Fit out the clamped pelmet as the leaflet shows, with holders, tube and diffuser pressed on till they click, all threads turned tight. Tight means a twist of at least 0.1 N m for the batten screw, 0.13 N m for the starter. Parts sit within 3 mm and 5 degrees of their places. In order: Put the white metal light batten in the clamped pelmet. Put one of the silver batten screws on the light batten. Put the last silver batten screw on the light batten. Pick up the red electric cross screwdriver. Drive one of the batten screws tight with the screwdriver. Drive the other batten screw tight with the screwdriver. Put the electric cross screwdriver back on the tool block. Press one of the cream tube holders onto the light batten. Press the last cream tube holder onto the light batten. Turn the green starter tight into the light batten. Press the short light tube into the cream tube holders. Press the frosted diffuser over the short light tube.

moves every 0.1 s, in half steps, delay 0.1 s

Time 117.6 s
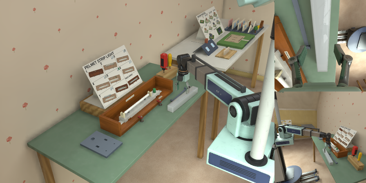C530 R566755685499600499577500436068e574696661

hold
hold
R498532499
R497562496501500498500
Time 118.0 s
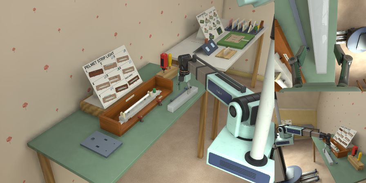C530 R567756685500600500576500436068e575698661

R497574496
R499562497
R501538498
R500518500
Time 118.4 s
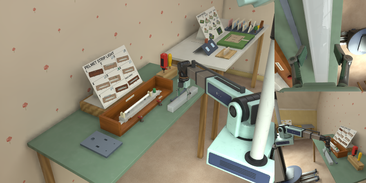C530 R566768684500600500576500436068e574708661

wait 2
R500500500500500500460
R500500500500500500460
R500500500500500500460
hold
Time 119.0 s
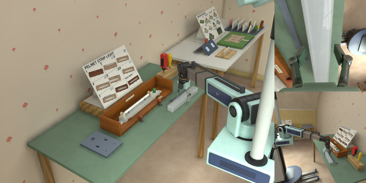C530 R566769684500600500576500436063e574708661

R500500500500500500460
R500500500500500500490
R500500500502500501490
R500500500502500501490
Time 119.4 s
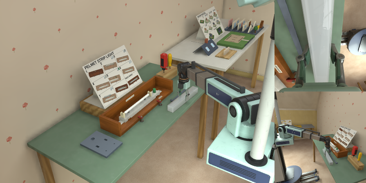C530 R566768684500600500576500436045e574708661

hold
hold
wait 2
R497464501
R489430496
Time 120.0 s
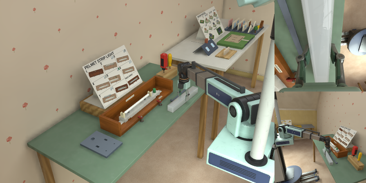C530 R566768684500600500576500436045e574707661

R454412484
R415420471500498500500
R380440461498496499500
R365458455498496499500
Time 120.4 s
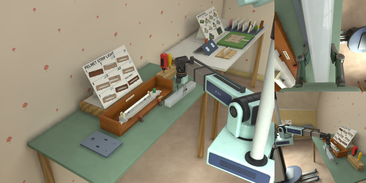C530 R556754681500600501577500436045e563695657

R359472454500496500500
R357478453499494502500
R357480453
R357480453499494502500
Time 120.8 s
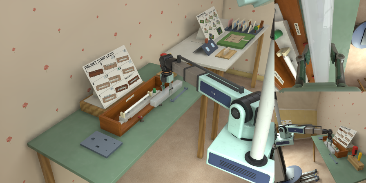C530 R531748673501600501579500438045e541691650

R355480452
R357480453501496503500
R365484455501496503500
R376488459
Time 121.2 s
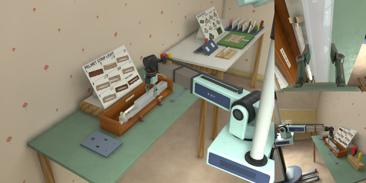C530 R505745664500600501580500440045e518688644

R400498465
R425508474
R458510486
R481506494
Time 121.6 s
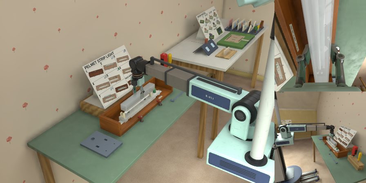C530 R488745658500600501581501441045e505688640

hold
hold
hold
R502502501
R502506501498500499500
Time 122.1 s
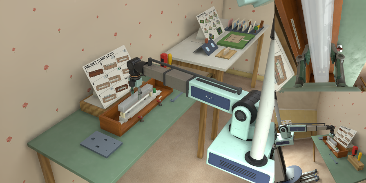C530 R486745658499600501581501441045e505688640

R502510501
R502512501
R502512501
R500512500
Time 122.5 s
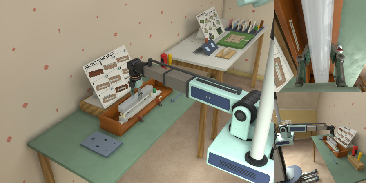C530 R487748658500600500581500441045e505690640

R500512500
R500512500
R500512500
R500514500
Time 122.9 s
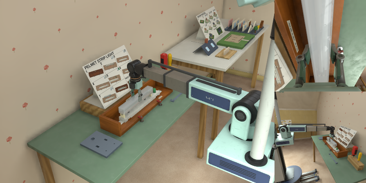C530 R487750658500600500581500441045e505692640

R500514500
R500514500
R500514500
R500514500
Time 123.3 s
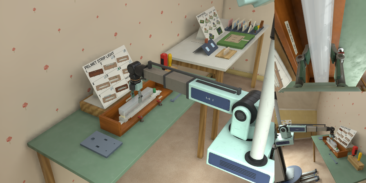C530 R487753658500600500581500441045e505695640

R500512500
R500512500
R500512500
R500512500
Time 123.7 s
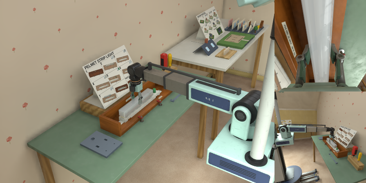C530 R487755658500600500581500441045e505697640

R500512500
R500514500
R500514500
R500500500
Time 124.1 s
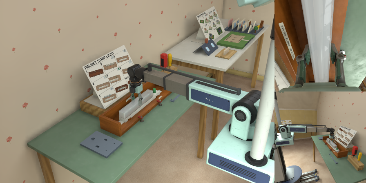C530 R487757658500600500581500441045e504698641

hold
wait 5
R500504500
R500508500
R500512500
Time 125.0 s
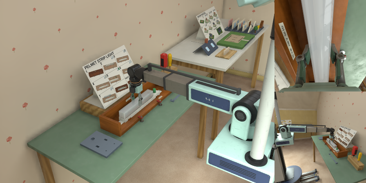C530 R487757658500600500581500441045e504698641

R500518500
R500522500
R500526500
R500532500
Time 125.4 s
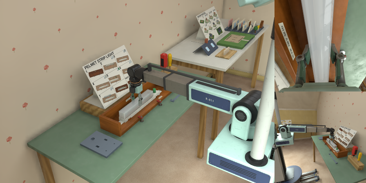C530 R487757658500600500581500441045e504699641

R500534500
R500502500500500500500
hold
hold
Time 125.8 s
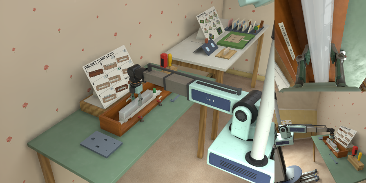C530 R487757658500600500581500441045e504698640

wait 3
R500500500
hold
R500498500
hold
hold
R500500500500500500515
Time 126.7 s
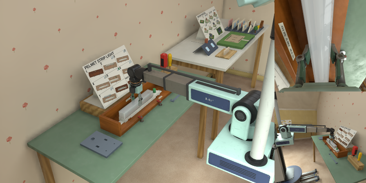C530 R487757658500600500581500441045e504698640

hold
hold
R500500500
hold
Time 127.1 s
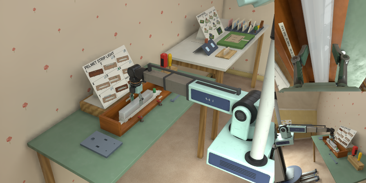C530 R487757658500600500581500441060e504698640

hold
R504472497
R510444494500496500536
R526420482500476500500
R539414471500454500500
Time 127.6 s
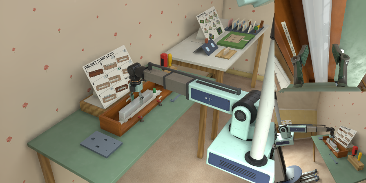C530 R488751657500600500582500443060e506691639

R550414464500434500500
R554418461500422500500
R554426461500422500500
R548434463500430500500
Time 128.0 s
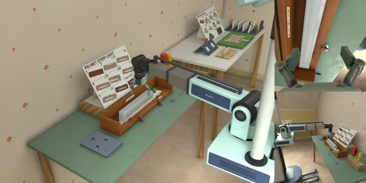C530 R497735651500600501598501480096e516678632

R543444467499444497500
R536452472501460498500
R523470483500476500500
R511486492500490500500
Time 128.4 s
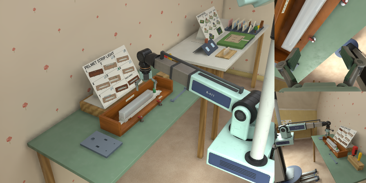C530 R504725645500600501599500514096e522671627

hold
hold
R500500500
hold
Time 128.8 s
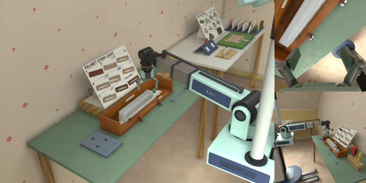C530 R505724645500600501599500516096e522671627

hold
hold
hold
hold
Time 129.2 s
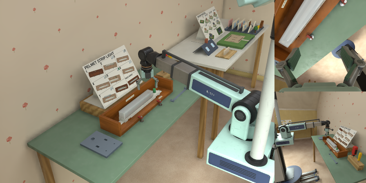C530 R505724645500600501599500516096e522671627

hold
hold
hold
hold
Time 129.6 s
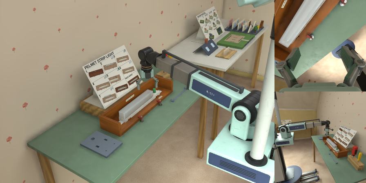C530 R505724645500600501599500516096e522671627

done
